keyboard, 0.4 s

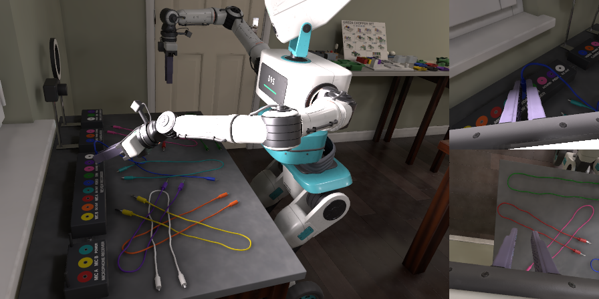R -205 450 1439, 0 100 0, 31 0 -95, 30. L -318 517 851, -82 55 18, 21 0 98, 10. Base. Camera 1370, 4 47 88, 100 -9 0

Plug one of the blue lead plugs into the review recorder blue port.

L> a22 f38 s10 i1 j4 x10
